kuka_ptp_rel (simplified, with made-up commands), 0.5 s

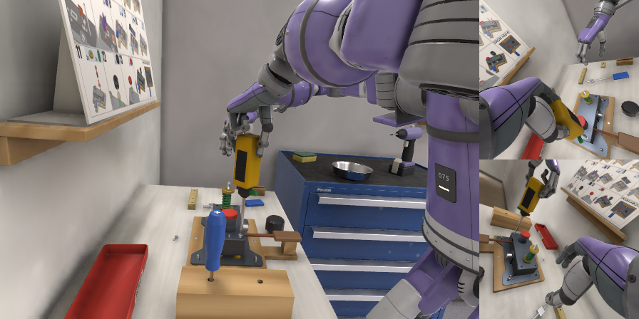R joints 96 96 -84 112 121 -38 -47, 429 -343 194, 15 15 -98, 71 67 21, 60, tips 15 10 124, 24 84 126, 6 84 125, -10 40 66. L joints 120 26 -88 113 74 -63 46, 440 -77 270, -4 -2 -100, -66 75 1, 35, tips 15 -21 124, 23 -72 125, 5 -72 125, -10 -43 56. Torso joints 453. Base. Camera 552 501 403, -16 -95 -26, -99 14 9

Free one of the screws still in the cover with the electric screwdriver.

R: PTP_REL {A1 0.00, A2 -0.17, A3 0.01, A4 -0.21, A5 0.02, A6 -0.07, A7 -0.02}
R: GRIP(59.5)
L: PTP_REL {A1 -1.51, A2 0.03, A3 -0.89, A4 0.18, A5 -2.01, A6 0.78, A7 0.41}
L: GRIP(20.8)
L: SET_thumb({thumb_x -2.2, thumb_y -0.7, thumb_z -0.1})
L: SET_middle({middle_x 0.3, middle_y -0.7, middle_z 1.0})
